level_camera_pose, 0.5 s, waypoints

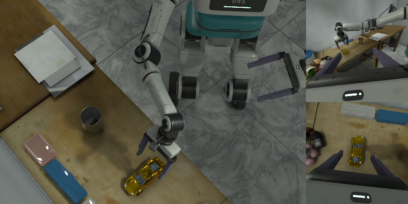R -4 1619 530, -30 92 -26, -67 0 75, 112. L 377 1430 781, -94 30 -16, -16 1 99, 128. Camera 1732, 0 90 44, 100 0 0
R499905383470592474433500575112 L594858445406530484484501599128

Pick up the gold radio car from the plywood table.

R493927378470592474433500575105
